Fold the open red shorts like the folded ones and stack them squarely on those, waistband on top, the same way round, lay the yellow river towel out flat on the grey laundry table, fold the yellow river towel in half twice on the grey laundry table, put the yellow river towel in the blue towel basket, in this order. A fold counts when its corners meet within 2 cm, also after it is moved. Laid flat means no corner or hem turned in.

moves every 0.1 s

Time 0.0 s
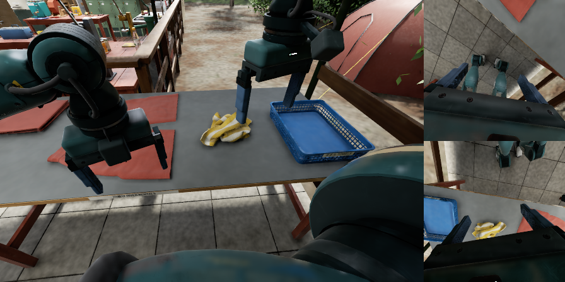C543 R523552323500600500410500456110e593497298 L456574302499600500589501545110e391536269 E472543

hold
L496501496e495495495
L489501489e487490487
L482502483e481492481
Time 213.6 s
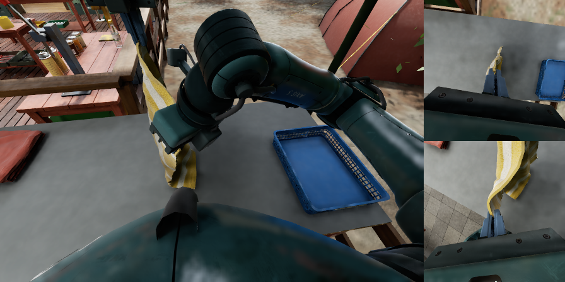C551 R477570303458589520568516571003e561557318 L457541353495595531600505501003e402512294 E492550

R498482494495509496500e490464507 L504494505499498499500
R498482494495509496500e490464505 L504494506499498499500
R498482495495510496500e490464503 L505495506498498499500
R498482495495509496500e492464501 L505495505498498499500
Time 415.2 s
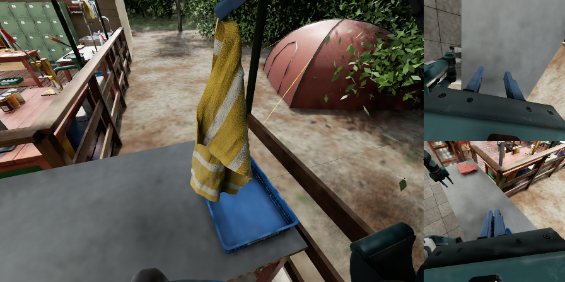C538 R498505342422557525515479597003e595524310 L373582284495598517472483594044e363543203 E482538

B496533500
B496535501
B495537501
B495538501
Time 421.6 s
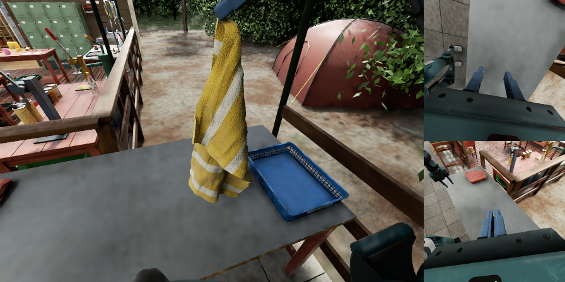C538 R498505342422557525515479597003e594524309 L373582284495598517472483594044e361543203 E482538

L510504506501500496500
L513506508501501494500
L514506509501501494500
L515507510501500493500
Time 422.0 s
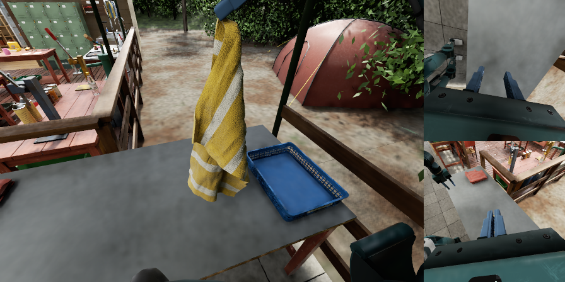C538 R498505342422557525515478597003e594524309 L379584288504598518471484594044e361543205 E482538

L517507511501500493500
L518508512501501492500
L519508512501501491500
L520509513501501491500
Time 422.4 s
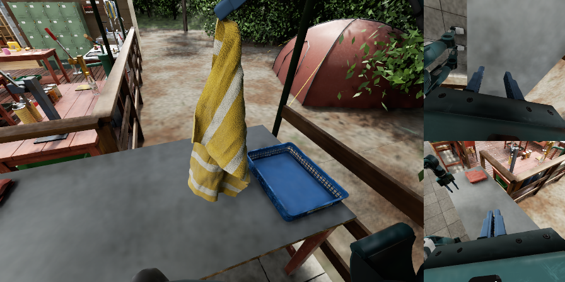C538 R498505342422557525515479597003e594524309 L385587292514597519471486595044e360544209 E482538

L522509514502501491500
L523509515502501490500
L523510515502501490500
L524510516502501490500
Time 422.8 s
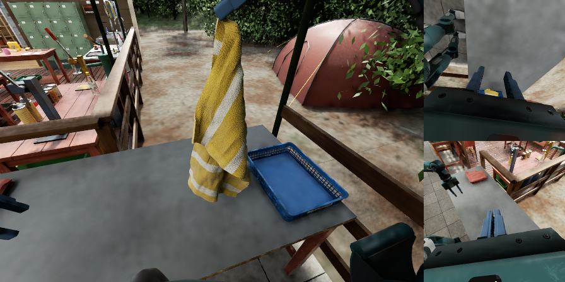C538 R498505342422557525515478597003e594524309 L395592298528594521470488595044e360546215 E482538

L525510516502501489500
L525510516502500489500
L525511516502500489500
L525511516502501489500
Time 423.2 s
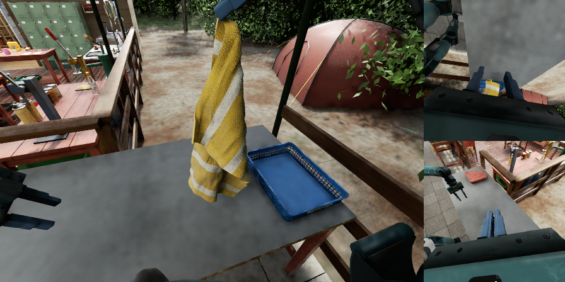C538 R498505342422557525515478597003e594524309 L406596305542588522469491595044e360549221 E482538

L525511516502501489500e501505516
L525511516502501489500
L525510516502501489500
L524510515501501490500
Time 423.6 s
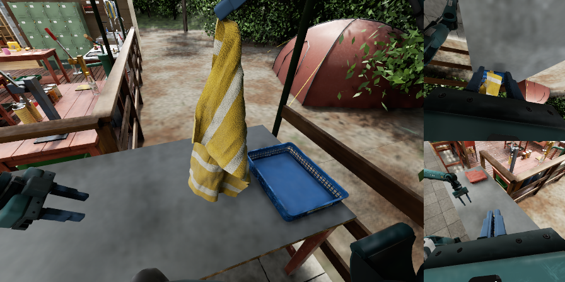C538 R498505342422557525515478597003e594524309 L418602312558578523470494595044e361552228 E482538

L523510516501501490500
L523509515502501490500
L522509514502500490500
L521509514502500491500
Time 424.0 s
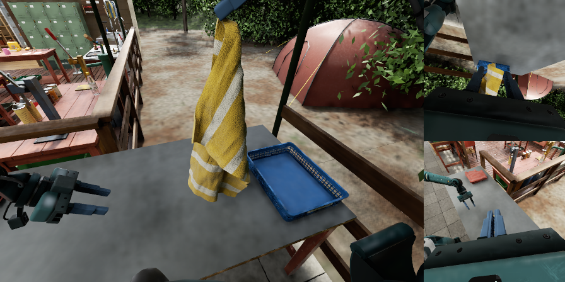C538 R498505342422557525515478597003e594524309 L428606318569568524470497595044e363557235 E482538

L520509513502501491500
L518508512501501492500
L517507511501500493500
L516506510501500493500
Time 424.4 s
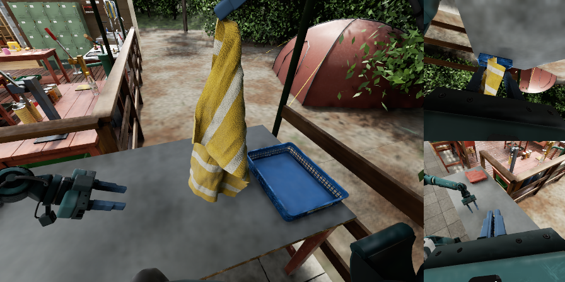C538 R498505342422557525515479597003e594524309 L436609323576560524471499596044e366563241 E482538

L514506510501500493500
L513506509501501494500
L511505507501501496500
L507503504501500497500
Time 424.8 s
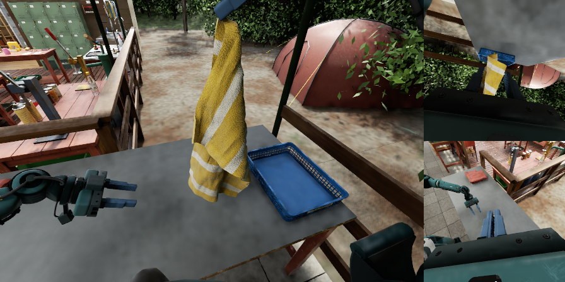C538 R498505342422557525515479597003e594524309 L441611326581553524472500596044e368568245 E482538

hold
hold
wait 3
L499500500
hold
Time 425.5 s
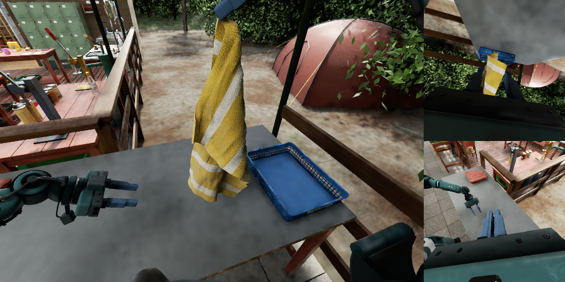C538 R498505342422557525515479597003e594524309 L441611326581553524471500596044e369569245 E482538

hold
hold
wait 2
R500500500502498499500
R500500499504497497500
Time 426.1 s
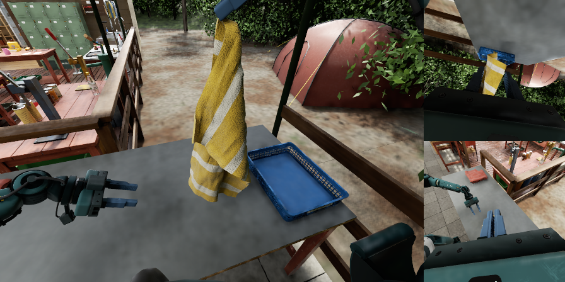C538 R498505342422558524513477596003e594524309 L441611326581553524471500596044e369569245 E482538

R501501499505496497500
R501500499505495497500
R501501499505495496500
R501501499506495495500
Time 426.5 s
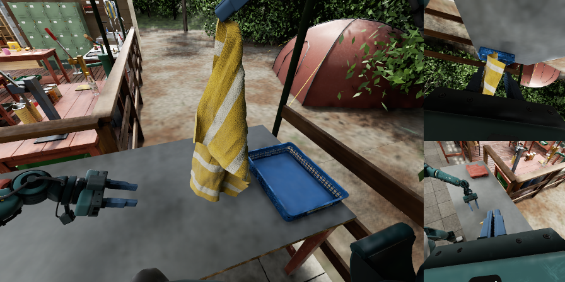C538 R499505341424561523505469595003e593523310 L441611326581553524471500596044e369569245 E482538

R500501499507494495500
R501500499508493495500
R501501499508493495500
R501501498508493495500
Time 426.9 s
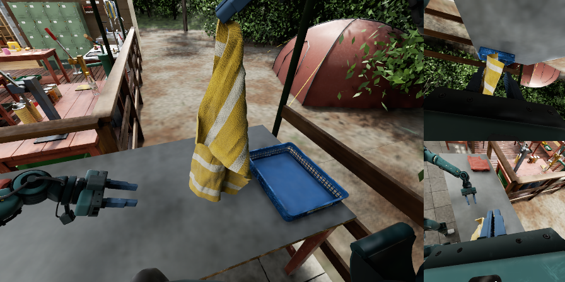C538 R499506341426564523493459591003e592523311 L441611326581553524471500596044e369569245 E482538

R501501498508493495500
R501500499509492494500
R501501499509492494500
R501501498509492494500
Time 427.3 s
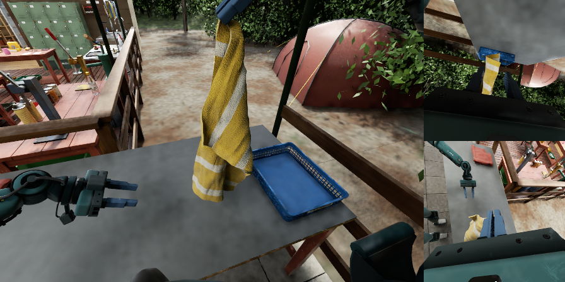C538 R499506340429566523481450584003e590522311 L441611326581553524471500596044e369569245 E482538

R501502498509491493500
R501502498510491493500
R500502499510491493500
R501501499510491493500
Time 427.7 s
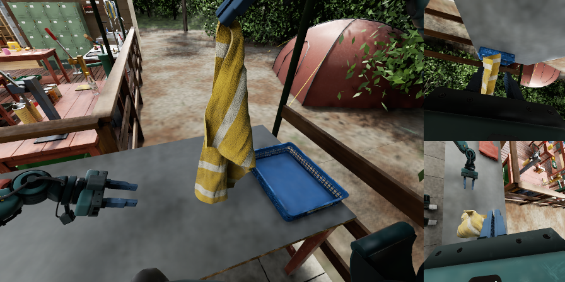C538 R500507340433571524463441572003e589521312 L441611326581553524471500596044e369569245 E482538

R501501499510491493500
R501502498510491493500
R500502498511490493500
R500501498511490493500
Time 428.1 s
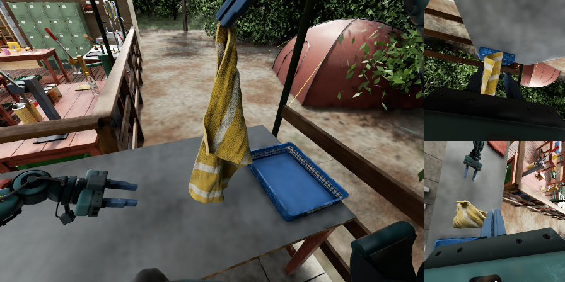C538 R500508339438574526447436556003e587520313 L441611326581553524471500596044e369569245 E482538

R501501498510490493500
R501501498509489494500
R501502499509489494500
R501502499509489493500
